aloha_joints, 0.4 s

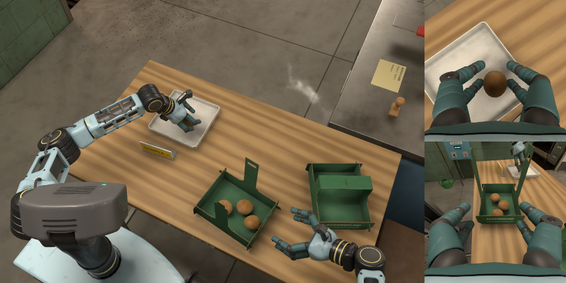R joints 44 102 -66 110 164 -65 -15, 371 -291 170, 13 91 -40, 99 -14 0, 79, tips 18 -48 131, 19 48 131, -19 48 131, -19 -48 132. L joints 55 38 -56 81 63 -63 87, 634 164 61, 44 -32 -84, -60 -80 0, 34, tips 19 26 131, 19 -24 131, -19 -29 131, -19 29 131. Torso joints 739. Base. Camera -11 -300 1159, 46 27 -85, 47 -88 -3
[0.969, 0.657, -0.978, 1.417, 1.106, -1.098, 1.518, 0.30, 0.019, 0.026, 0.131, 0.019, -0.024, 0.131, -0.019, -0.029, 0.131, -0.019, 0.029, 0.131, 0.775, 1.772, -1.153, 1.915, 2.863, -1.138, -0.265, 0.71, 0.018, -0.048, 0.131, 0.019, 0.048, 0.131, -0.019, 0.048, 0.131, -0.019, -0.048, 0.132, 0.739, 0.000, 0.000, 0.000]

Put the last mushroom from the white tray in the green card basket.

[1.021, 0.670, -0.978, 1.442, 1.137, -1.150, 1.535, 0.33, 0.019, 0.027, 0.131, 0.019, -0.027, 0.131, -0.019, -0.025, 0.131, -0.019, 0.024, 0.131, 0.776, 1.773, -1.152, 1.915, 2.863, -1.139, -0.263, 0.71, 0.018, -0.047, 0.131, 0.019, 0.048, 0.130, -0.019, 0.048, 0.130, -0.019, -0.048, 0.132, 0.739, 0.000, 0.000, 0.000]
